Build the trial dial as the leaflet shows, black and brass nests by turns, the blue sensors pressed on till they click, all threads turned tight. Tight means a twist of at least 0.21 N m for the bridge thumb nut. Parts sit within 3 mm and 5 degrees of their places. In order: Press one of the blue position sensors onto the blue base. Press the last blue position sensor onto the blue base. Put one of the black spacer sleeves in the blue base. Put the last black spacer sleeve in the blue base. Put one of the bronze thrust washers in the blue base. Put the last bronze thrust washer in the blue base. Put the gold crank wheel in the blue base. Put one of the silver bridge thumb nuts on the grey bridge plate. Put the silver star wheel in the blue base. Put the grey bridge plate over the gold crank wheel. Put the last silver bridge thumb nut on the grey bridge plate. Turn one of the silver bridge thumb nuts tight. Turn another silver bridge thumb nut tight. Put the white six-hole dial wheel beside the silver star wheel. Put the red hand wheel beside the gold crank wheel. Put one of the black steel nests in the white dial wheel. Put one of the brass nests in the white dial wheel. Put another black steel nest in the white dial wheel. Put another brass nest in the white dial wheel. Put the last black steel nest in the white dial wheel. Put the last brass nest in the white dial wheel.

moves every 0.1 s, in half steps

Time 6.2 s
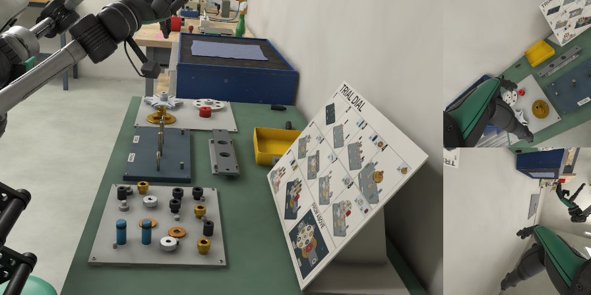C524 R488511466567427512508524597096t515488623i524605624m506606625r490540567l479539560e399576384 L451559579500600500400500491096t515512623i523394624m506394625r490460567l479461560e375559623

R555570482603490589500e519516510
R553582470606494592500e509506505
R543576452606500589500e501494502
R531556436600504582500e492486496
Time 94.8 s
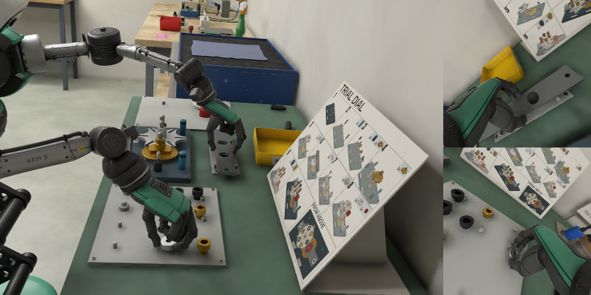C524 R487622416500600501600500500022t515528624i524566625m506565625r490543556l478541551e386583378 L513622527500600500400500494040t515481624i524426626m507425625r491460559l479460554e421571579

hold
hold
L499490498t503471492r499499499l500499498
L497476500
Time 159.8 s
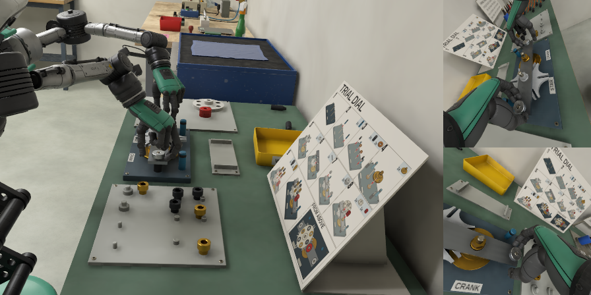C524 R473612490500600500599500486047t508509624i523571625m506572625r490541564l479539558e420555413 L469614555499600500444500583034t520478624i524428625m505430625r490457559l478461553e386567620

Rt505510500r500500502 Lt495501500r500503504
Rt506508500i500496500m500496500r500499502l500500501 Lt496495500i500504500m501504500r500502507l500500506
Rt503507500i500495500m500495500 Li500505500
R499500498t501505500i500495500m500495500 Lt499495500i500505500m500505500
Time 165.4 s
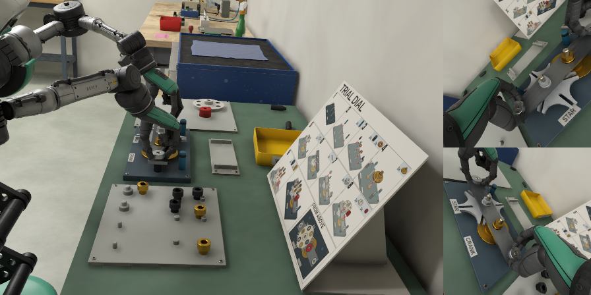C524 R473612490500600501579499561024t515527624i524566625m506567625r490540566l479539559e414563399 L469614555500600501401499517027t515476624i523435625m506433625r490460566l479461559e384560619

R500500500500506500500t502519494m499491496 L497498500500506500500i500504500
R500500500500522500500t501519494i498490497m500490496r500500497l501500497 L497498500500522500500t501493499i500502500m500503499r500500499
R500498500500534500500m500491497r500500497e502478512 L498500501500534500500t501487498i499504499m500506498r500500497l500500497
R500498500500538500500t502519494i498489497r500500497l500500498 L500500500500538500500t501485496i499506498m500508497l501500497
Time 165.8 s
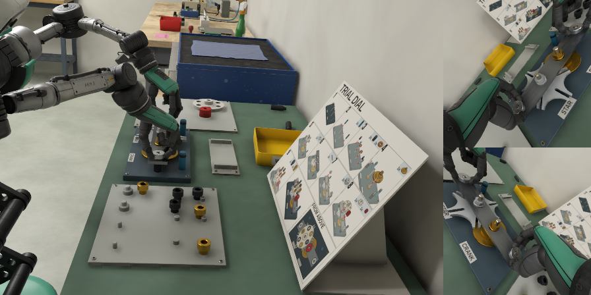C524 R473612490500600501588499547021t513528623i524564625m506566625r490540561l479539555e414561401 L468614555500600501406499534023t516473624i524436625m506434625r490460564l479461558e383562620

R500498500500538500500t504521493m500490496r500500497l500500498 L500498500498538501500t501484495i499507497m500508497r500500497
R502498499500538500500t506524492i498488496m500488495r500500497l500500498 L500500500498538501500t500484495i499509497m500509497r500500497l501499497
R502498499500538500500t508526491i497488496m499486495l500501498 L500498500499538498500t498482494i499510496m500510496
R500498497498538501500t510526491r500501498l500501498 L499498498499538498500t497479493i498511496m500510496r500500497l500500498
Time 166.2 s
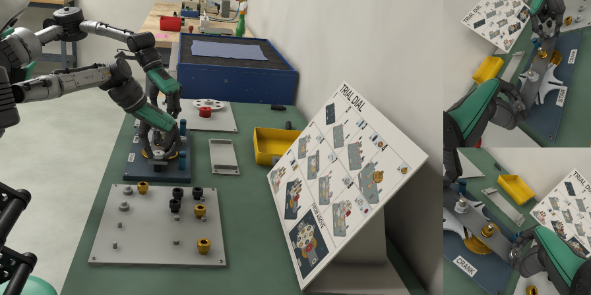C524 R473612490500600501598499521020t509529623i524563625m506566625r491540558l479540553e416558404 L468614555500600501419500558021t519472624i524437624m506435625r490460561l479460555e383565621

R500498497498538501500 L500498500500538500500t496476492i498512496m500512495r500500497l500500498e504504499
R502500496500540500500 L501498502500538500500l500500498
R502500496500540500500t512526491m500486494r499501499l500501499 L501498502500538500500t495477492r500499498l500499498
R500498497498540501500e512480534 L501498502500538500500t493478492r500499498
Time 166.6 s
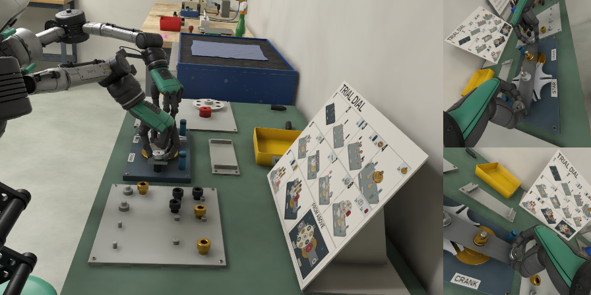C524 R473612490500600502600500494020t509529623i524563625m507566625r490541557l478541551e419556410 L468614555500600500438500578019t522470624i523438624m506435624r490459558l479460552e385566621

R500498497498532501500t514527490i497488496r499502499l500501499 L501498502500532500500
R500500497497518500500 Lt490478492i499510497r499499499l500499499
Lt488478491
Rt513527490i497485495m499489496r500501500
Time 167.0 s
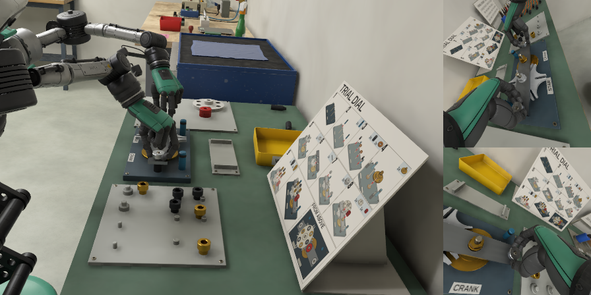C524 R473612490501600500598499483020t512529624i524565625m507564624r490542556l478542551e420554414 L468614554500600500446500584017t520470624i523441624m507436624r490458557l478459551e386567620

Li499505498r500498499
Rt507515496i498491498m499494498 L507498505502500499500t494488496i499502499m500507497r500499500
R501500502501500502500t501502500i500499500m500499500r500499500 Lt500499500i500501500m500501500r500501500
Rt500499500i500501500m501501500 Lt500501500i500499500m500499500
Rt501499500i500502500m501502500 Lt499501500i500499500m500499500
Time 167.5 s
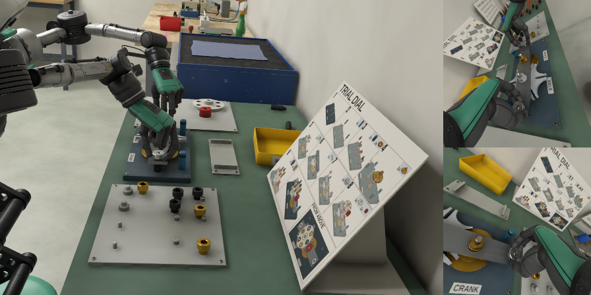C524 R473612490500600501599500483024t510526624i524566626m506565625r490542556l478542551e420554413 L468614554500600501447500585021t522472624i524439624m507434625r490459556l478459551e386567620

R500500503t501499500i500502500m500502500 Lt498502500i500498500m500498500
Rt501498500i500503500m500503500 Lt498502500i500499500m500498500
Rt504501501i500494500m500500501r500498510l501497509 Lt493501500i500497501m500504500r500501510l501502509
Rt504501500m500501500 Lt493501501
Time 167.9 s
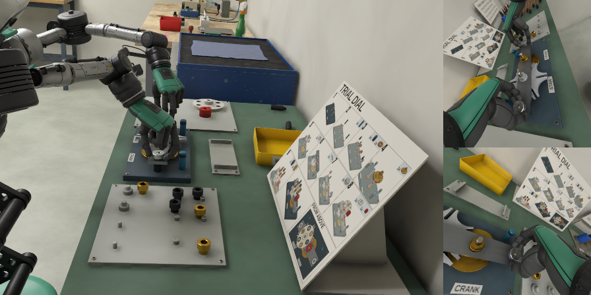C524 R473612490500600501599500483026t513525624i524565626m506567626r490540562l479539556e420554414 L469614555500600501446500584026t518475624i524435625m507434625r490460562l479460556e387567620

Rt503501500 Lm500501501
R498500501t502507499i499497499m500497499 L498500501t501488497i499504499m499503498r500500501l500500501
Rt502520495i498491497m499491497r500501498l500501498 Lt504475492i498511497m499509496r500500497l500500497
Rt503531489i497485494m499486495r500500497l501500497 Lt505467487i498515495m499515493
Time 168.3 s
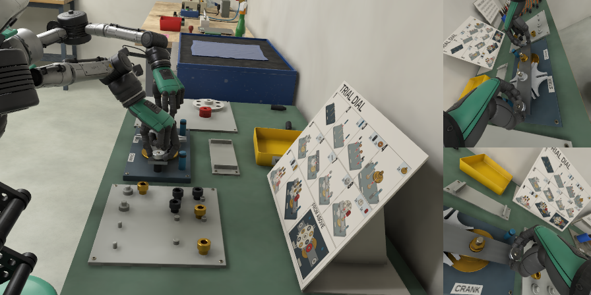C524 R473612490500600501599500483022t514528624i524564626m506565625r490540565l479539558e420554414 L468614555500600501446499584022t516472624i524436625m506435625r490460564l479461558e386567620

Rt503531488i497483494m499486495r500500497l501500497 Lt504475491i498512496m500512495r500500497
Rt502523492i498487495m500490496r500500497l501500497 Lt503479493i498510497m500510496r500500497l501499498
R499498498500508500500r500500497 L499498498500508500500l501499498
R499498498500522500500r500500497l500500498 L499498498500522500500t503479493r500500497l501499498
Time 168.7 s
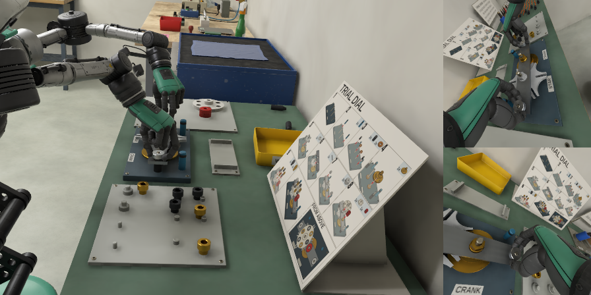C524 R473612490500600501598500479021t514528624i524564625m506565625r490540561l479539555e420554414 L469614555500600501450499587022t517472624i523436625m506435625r490460561l479460555e387567620

R500498500500534500500i498487496r500500497l500500498 L499500498500532500500l500500498
R499498498500538500500 L499500498500538500500r500499497l500500498
R500498497499538498500t505524492m500489496r500501498l500501498 L497498500500538500500
R500498497497538500500t507527490i497486495m500487495r500501498e509488536 L497498500500538500500t500476491i499513496r500499498l500499498e521500485
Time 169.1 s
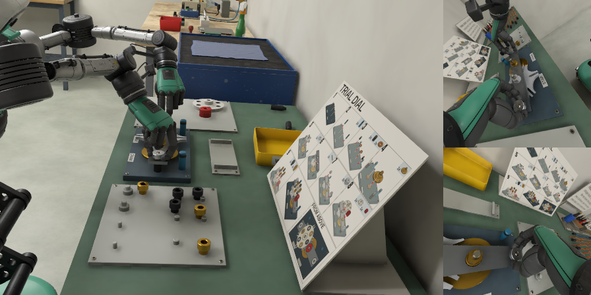C524 R473612491501600501590500456020t509529624i524562625m506566625r490540558l479540553e423553421 L469614555500600500472500596021t521472624i523435625m506436624r490459558l479460553e391569618

R499498496498538501500t509530489i497485495m499485494 L497500500500538500500t499473490i498515495m499511495r500499498
R499498496500538500500t511531488i497485494m499484493r500501499l500501499 L499498498500538500500t498477492i498513496m500510496
R499498496500540500500 L499498498500538500500t496475491i498514495m500511496r499499499l500499499
R499498496500540500500t514531488r499501499l500501499 L499498498500538500500t495473489i498516494m501512495r499498499
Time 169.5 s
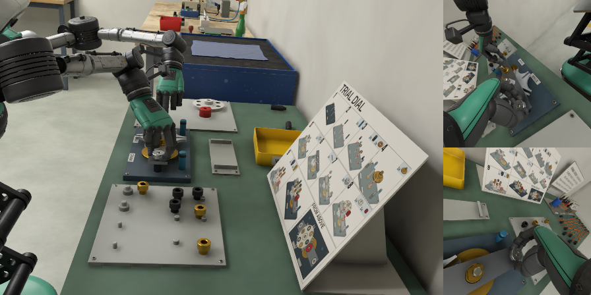C524 R474612491501600501572500431018t504530623i525560625m507566625r490541557l478541551e425552428 L469614555500600500503500600018t525469623i523436625m505437624r490458556l478458551e396570614

R496498495498540501500t517531488r499501499 L497498500502538499500
R496498495498540501500e505492535 L497498500502538499500t492473489e530496476
R496498495500534500500t520532487m498483492r500501499 L497498500500532500500t489474489
R500498500500518500500i496484494m499486494 L501498502500516500500
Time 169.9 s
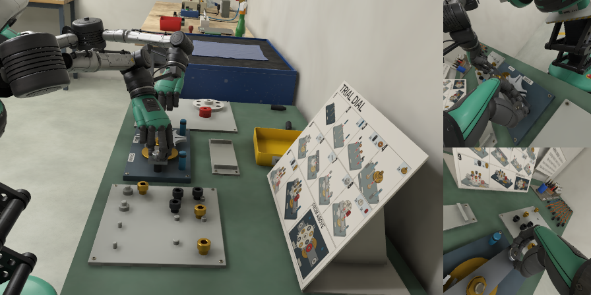C524 R473612490501600500555500416017t506530623i525563625m506563624r490542556l478541551e426551434 L468614555501600500525500597014t526467623i523439624m506437624r490457556l478458551e401570610

R501498502 Lt489476490i499512496m499512495
Rt519531487i495482493r500501500
Lt488477490i499511496m500513494
Rt512518495i497489497m499492497 Lt494487496i499506498m501507497
Rt501502500i501499500m500499500r500499500 Lt500499500i499500500m501501500
Rt500499500i501500500m500501500 Lt500501500i499499500m500499500
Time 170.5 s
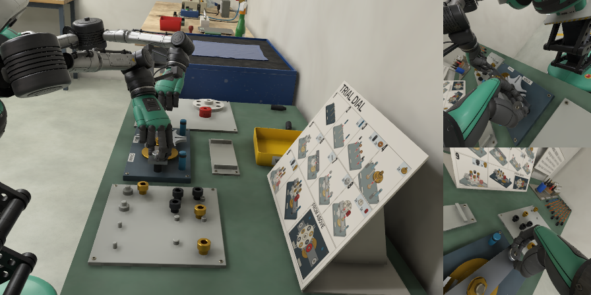C524 R473612490501600500553500415019t505530623i525564626m506564625r490543556l478541551e427551435 L468614555500600500527500596016t527468623i523439624m506436624r490457556l478458551e402570610

R501498502t501499500i500501500m500501500 L506498501t499501500i500499500m500499500
Rt502499500i500502500m500502500 Lt499501500i500499500m500498500
Rt502498500i500503500 L503496500t498502500i500498500m500498500
R502498499t505493501i499507500m500507500r500499502l500499501 Lt494507501i500495500m500495500r500501502l500501501
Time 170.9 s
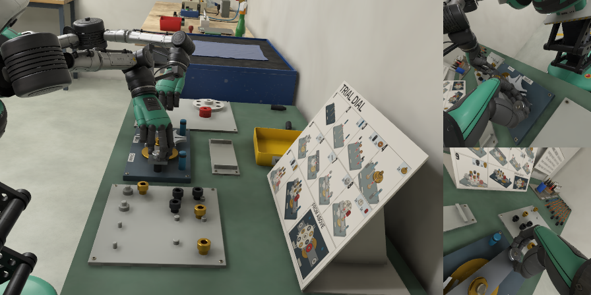C524 R473612490501600500553500415024t505527623i526566626m506567625r490542556l478541551e427551435 L468614555500600500527500596021t528470623i523435625m506433625r490457556l478458551e402570609

Rt508493501i499505500m500508500r500499506l501498505e497492503 Lt489509501i500493500r500502506l501502505
R499490498500498500500t507496501i499503500m500505500r500499505l500499504 L503490503500498500500t488508501i500494501r500501504l500502503
R497470500500492500500t505500501i499501500m500499501l501498504 L502470509500492500500t493503501i500497501m501499501r501503504l501502505
R499456496500484500500t503504501i499498500m500496501r500499505l501499505 L508462522500484500500t498502500i500498500m501497500r501502504l501501504
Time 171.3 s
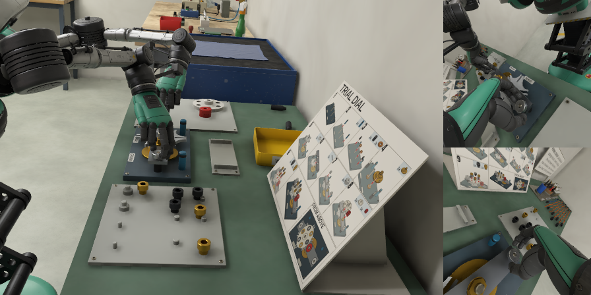C524 R473609490500600500555500416036t513521624i524571626m506573625r490541561l478539555e426549434 L469611556500600500525500597036t515479624i524428625m506429625r490459561l478460555e402569609

R500450490500474500500t502501500i499498500m500499500 L518468545502474499500t500501500m500498500
R501452482500466500500t501509499i499494499m500497499l500501502 L526482561500466500500i500499500r500500502l500500502
R501458473500462500500t500501500i500499500m500498500l500501501 L531488567500462500500r499500502e481498515
R502464465500462500500 L531494570500462500500l500500501e484494513
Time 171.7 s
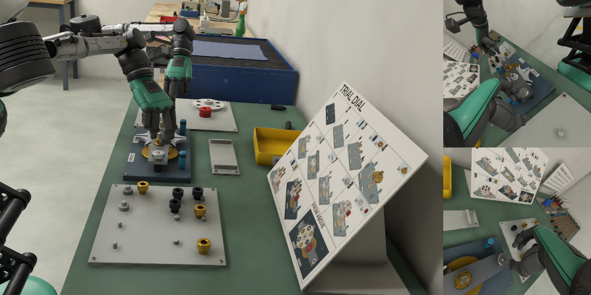C524 R473600486500600500572500431026t515527624i523567625m506569625r490540566l479539559e421546425 L474606568500600500502500600038t515480624i524427625m506427625r490461565l479461559e398568612

R500470459500464500500 L530496569500462500500r500499501
R499474454502464499500e465500431 L530498569502464499500r500499501
R499478452500462500500 L530502569502464499500
R501482450500462500500 L530500569500464500500
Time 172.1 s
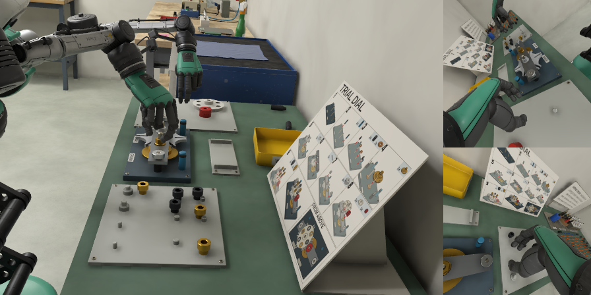C524 R474594477501600500589500454029t515525625i524569626m506569626r490540566l479539560e414547411 L481606583500600500475500597038t515480624i524427625m506427625r490460566l479461559e396568614

R501486450500464500500 L530500569500464500500
R502490449500464500500 L531500567502462499500
R501492448500464500500 L531502567502462499500
R500494449500464500500 L530504569500464500500e506492495
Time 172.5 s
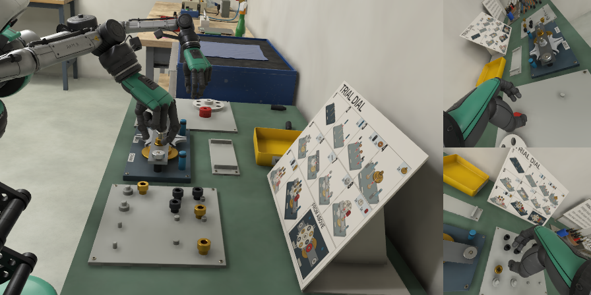C524 R474592467500600500597500476029t515525625i524569626m506569626r490540566l479539560e406553397 L486606596500600501452500588038t515480624i524427625m506427625r490460566l479461559e396569615

R500496449500464500500 L530504569500464500500e509492492
R501496448500462500500 L531504567502464499500
R501498448500462500500 L530510569503464500500
R502498449500464500500 L529510567502462499500
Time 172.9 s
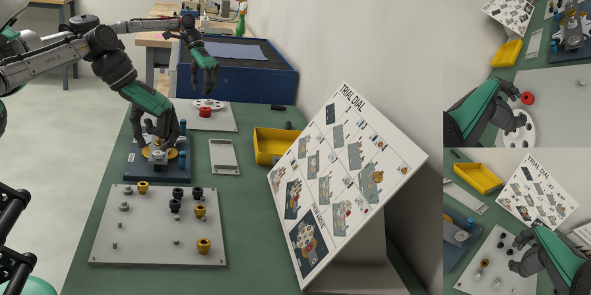C524 R474591455501600501600499507029t515525625i524569626m506569626r490540566l479539560e398561387 L494608612499600501428499570038t515480624i524427625m506427625r490460566l479461559e398568612

R502500449501464502500 L529514567502462499500
R500500449501462502500 L526522561502466499500
R500502449500462500500 L522530546500470500500
R501504450499464498500 L514530530500476500500
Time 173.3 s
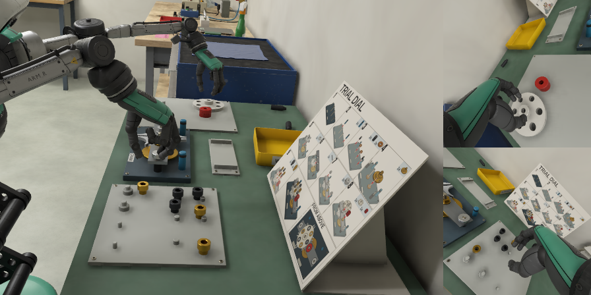C524 R474591444500600501594500534029t515525625i524569626m506569626r490540566l479539560e391568381 L499613625499600501413499549038t515480624i524427625m506427625r490460566l479461559e402571609

R501506453500464500500 L506514513502488499500
R501506463500472500500
R499504480500486500500
hold
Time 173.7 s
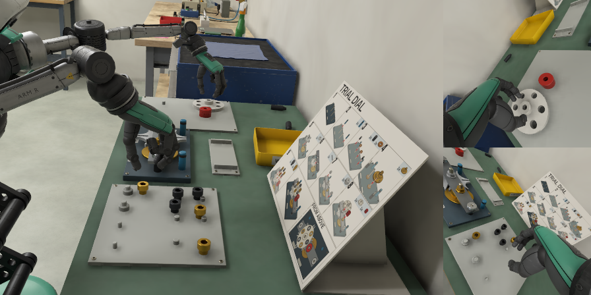C524 R474593437500600501586499551029t515525625i524569626m506569626r490540566l479539560e387571379 L500615627500600501410499544038t515480624i524427625m506427625r490460566l479461559e402572610

hold
L500500500
hold
L499502498
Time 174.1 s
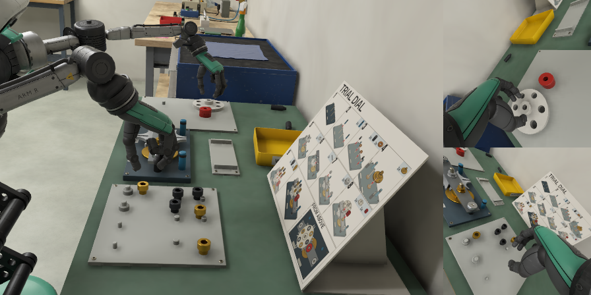C524 R474593437500600501586499551029t515525625i524569626m506569626r490540566l479539560e387571379 L500615627500600501410499544038t515480624i524427625m506427625r490460566l479461559e402572610

L500514497
L500526497t500498500i500502500m500501500
L500530497t500495500i500505500m500504500
L499526498i500505500
